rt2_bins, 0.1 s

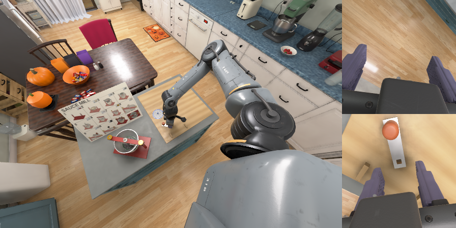R 335 -343 956, 0 0 -100, 30 -95 0, 50. L 386 370 1331, 0 0 -100, 0 -100 0, 94. Base. Head -63 63. Camera 189 -56 1742, 21 -40 -89, -89 -45 0

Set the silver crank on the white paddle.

0 128 129 124 128 128 128 120 128 128 128 128 128 128 0 128 128 128 128 128
